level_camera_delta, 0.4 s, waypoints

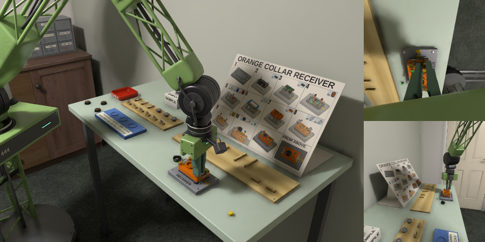R 41 548 729, 0 100 0, -60 0 -80, 10. Camera 1410, -1 46 89, 100 1 0

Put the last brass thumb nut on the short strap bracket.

R500501500500573500490
